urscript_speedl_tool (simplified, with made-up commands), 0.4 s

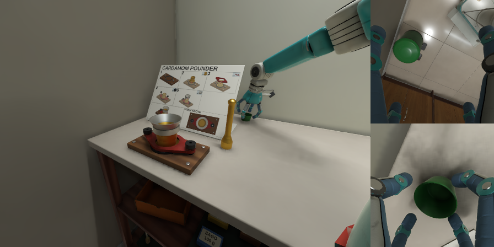R 314 226 674, -2 96 29, -68 20 -70, 65, tips 0 -39 123, 38 0 123, 0 39 123, -39 0 123. L -422 -57 -86, 0 100 0, 77 0 64, 126, tips 0 73 123, 73 0 123, 0 -73 123, -73 0 123. Base. Head -40 23. Camera 263, 0 39 92, 100 0 0

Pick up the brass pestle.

right: speedl(in_tool([0.013, 0.002, -0.204, -0.04, 0.04, 0.26]), a=5)
right: rq_move(118)
right: set_thumb([0.000, 0.000, 0.000])
right: set_index([0.000, 0.000, 0.000])
right: set_middle([0.000, 0.000, 0.000])
right: set_ring([0.000, 0.000, 0.000])
left: speedl(in_tool([0.000, 0.000, 0.000, 0.00, 0.00, 0.00]), a=5)
left: rq_move(0)
left: set_thumb([0.000, 0.000, 0.000])
left: set_index([0.000, 0.000, 0.000])
left: set_middle([0.000, 0.000, 0.000])
left: set_ring([0.000, 0.000, 0.000])
set_base([0.000, 0.000, 0.000])
set_head([0.00, 0.00])
